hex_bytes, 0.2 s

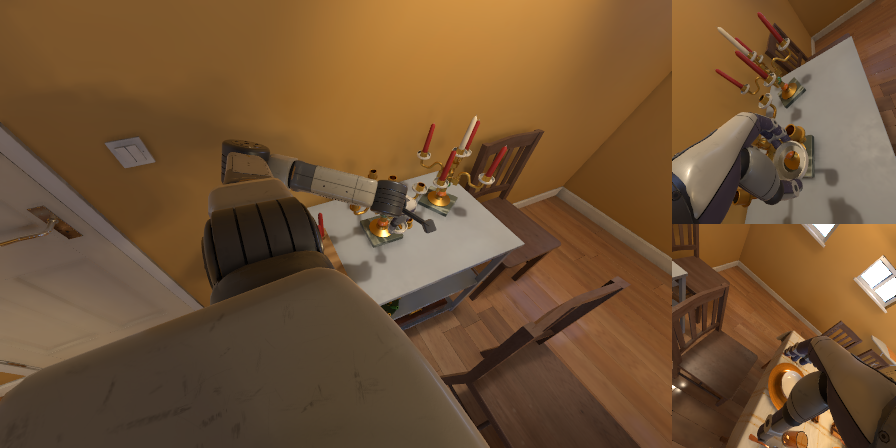R 546 285 -235, 1 100 2, 90 -2 43, 96, tips 15 -12 123, 21 106 124, 4 106 125, -13 107 122, -28 104 102. L 189 558 471, -4 99 11, -66 5 -75, 50, tips 15 -13 124, 24 -79 125, 6 -78 125, -10 -42 56, -22 -42 51. Base. Head 66 50. Camera 1601, 0 77 64, 100 0 0

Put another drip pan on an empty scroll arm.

80080080080080080000080080080080080080080080080080080080080080080082C5E78037C9867828A02800800800800800800800800800800800800800800800800800800800800
